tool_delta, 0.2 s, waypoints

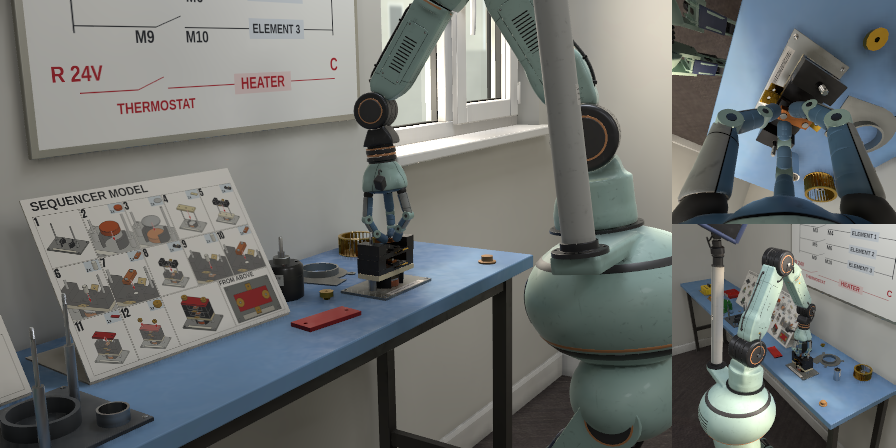R 97 336 1592, 8 99 -7, -78 11 61, 13, tips 0 -13 145, 13 7 145, -13 8 146. Base. Camera 445, -1 19 98, 100 4 0

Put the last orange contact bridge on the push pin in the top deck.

R500498504500500501487t500512494i481492489m520492489 B500500500
